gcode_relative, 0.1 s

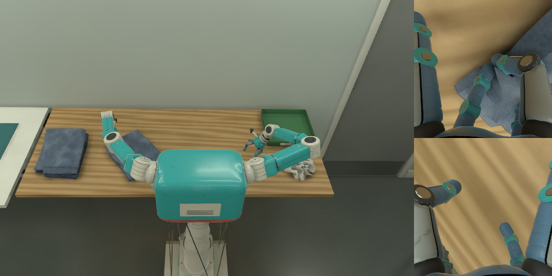R 396 -322 101, -1 49 -87, -1 -87 -49, 69, tips 0 -41 123, 92 0 112, 0 41 123, -91 0 113. L 559 554 21, 1 0 -100, 53 -85 0, 0, tips 0 22 122, 81 0 120, 0 11 119, -83 0 119. Base. Camera -1010 53 1643, 70 -5 -71, -3 -100 4

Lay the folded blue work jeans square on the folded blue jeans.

T1 G91 G1 X0.0 Y0.0 Z0.0 A0.0 B0.0 C0.0 S69.4
T2 G91 G1 X-0.1 Y-0.4 Z-0.5 A-0.1 B0.4 C0.0 S0.0
